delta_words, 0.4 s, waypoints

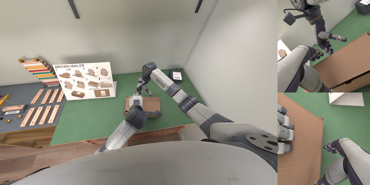R 46 600 408, 35 84 -41, -78 50 38, 96, tips 15 -12 123, 21 105 125, 4 106 125, -12 107 121, -28 104 102. L 1 538 281, 0 98 21, 2 21 -98, 96, tips 16 12 123, 21 -105 124, 4 -107 126, -12 -107 122, -28 -104 102. Base. Head -9 54. Camera 705, 0 81 58, 100 0 0

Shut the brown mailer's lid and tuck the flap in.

R right 2 down 1t500500500i500501500m500500500r500500500l500500499 L away 2t500500500i500500500m500501500r500500500l500500500 B500500500 E500500
